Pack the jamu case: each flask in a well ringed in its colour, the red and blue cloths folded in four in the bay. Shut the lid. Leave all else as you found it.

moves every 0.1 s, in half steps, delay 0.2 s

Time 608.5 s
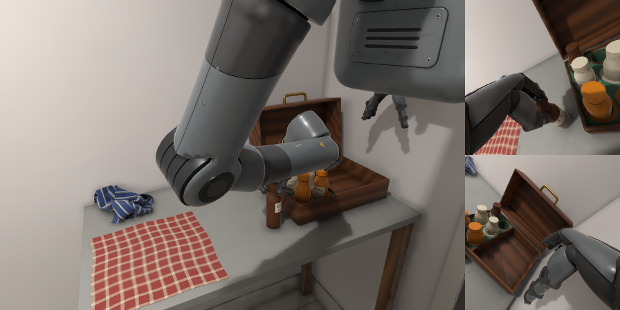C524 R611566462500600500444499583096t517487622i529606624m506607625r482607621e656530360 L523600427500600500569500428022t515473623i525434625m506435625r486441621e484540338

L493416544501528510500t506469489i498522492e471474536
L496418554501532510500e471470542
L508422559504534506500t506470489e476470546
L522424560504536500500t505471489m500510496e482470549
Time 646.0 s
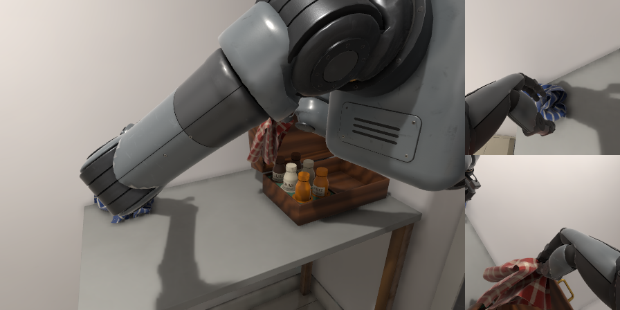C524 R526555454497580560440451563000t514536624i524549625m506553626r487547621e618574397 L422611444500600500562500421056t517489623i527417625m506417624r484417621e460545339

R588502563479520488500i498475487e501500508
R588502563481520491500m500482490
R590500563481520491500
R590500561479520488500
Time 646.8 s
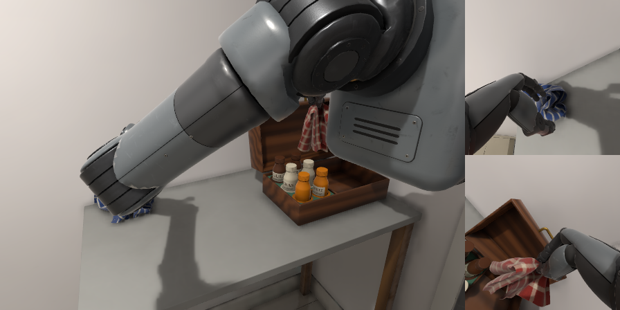C524 R566557480523593527457484589000t514536624i524549624m506553626r487547621e617573402 L422611444500600500562500421056t517489623i527417625m506417624r484417621e460545339

R546540505471504518500e526498498
R534546497470502520500e521500488
R528550498474500520500e521500484
R515560509483500515500e531498484
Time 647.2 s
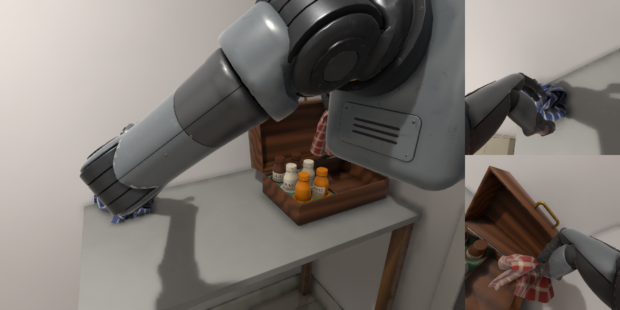C524 R578564483515599506462500593000t514536624i524549624m506553626r487547621e619573402 L422611444500600500562500421056t517489623i527417625m506417624r484417621e460545339

R502566520491500509500e523498486
R494564528
R488560531504500502500
R486554531
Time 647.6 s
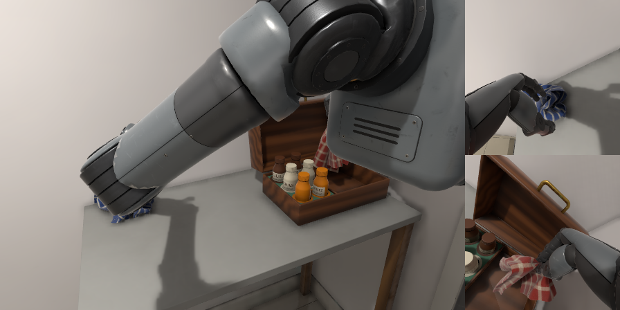C524 R581579485503600492461509592000t514536624i524549624m506553626r487547621e624573399 L422611444500600500562500421056t517489623i527417625m506417624r484417621e460545339

R488550529504500500500
R495548514506500502500
R502550496
R510546477504500500500e535498465
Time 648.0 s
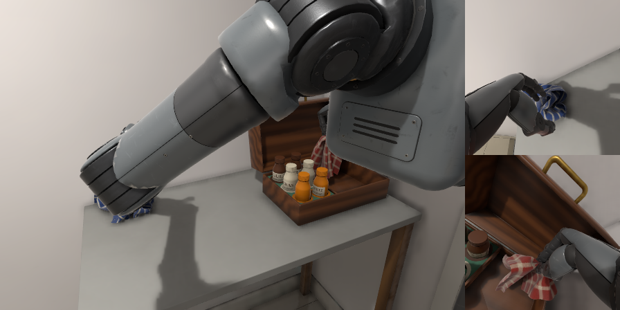C524 R578591492503600494461506592000t514536624i524549624m506553626r487547621e624573397 L422611444500600500562500421056t517489623i527417625m506417624r484417621e460545339

R515540465506500500500e547494455
R517540461506500502500e534494444
R517542459506500504500
R515542461508500505500
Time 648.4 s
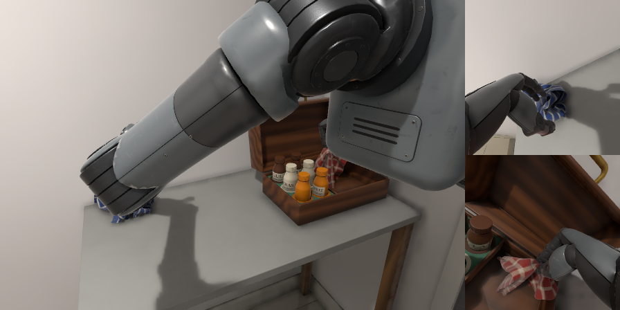C524 R580601487502600498461503592000t514536624i524549624m506553626r487547621e631572388 L422611444500600500562500421056t517489623i527417625m506417624r484417621e460545339

R515544463510500505500e531488440
R515544461512500505500e542480449
R517542461510500505500
R517538461508500505500
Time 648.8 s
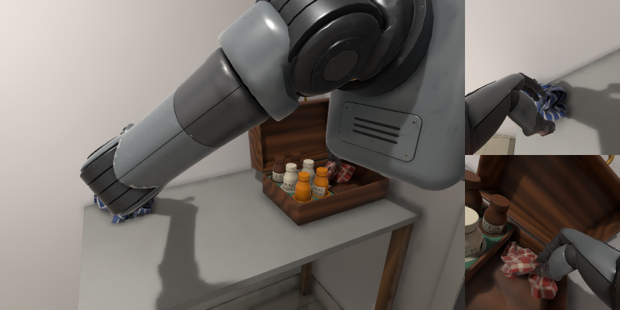C524 R583609480499600503461496592000t514536624i524549624m506553627r487547621e635571378 L422611444500600500562500421056t517489623i527417625m506417624r484417621e460545339

R517536459508500503500e518480449
R515532459508500503500e527476456
R517530459508500505500e519476457
R517530463506500504500e505480458
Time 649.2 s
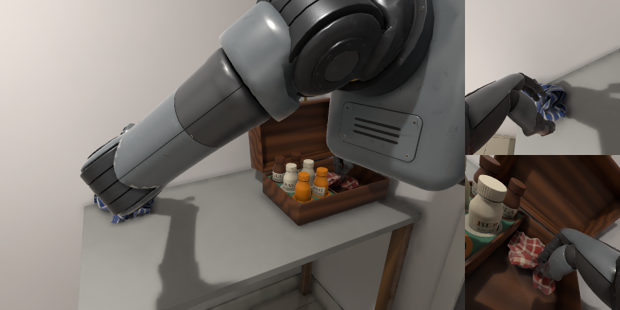C524 R587618470496599511462488592000t514536624i524549625m506553627r487547621e642565364 L422611444500600500562500421056t517489623i527417625m506417624r484417621e460545339

R514524469506500502500e504484468
R507514483e507490484
hold
hold
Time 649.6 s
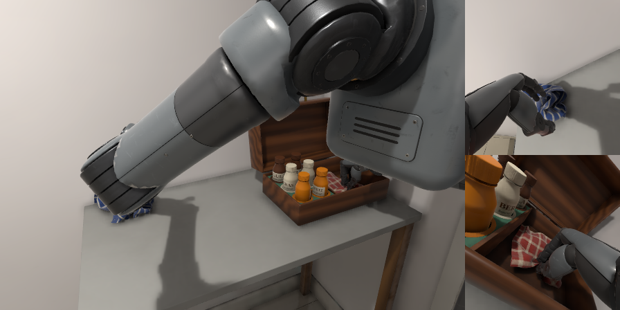C524 R590624463493599516462483591000t514536624i524549625m506553627r487547621e644561357 L422611444500600500562500421056t517489623i527417625m506417624r484417621e460545339

hold
hold
hold
Rt509544476i498476487r500501500
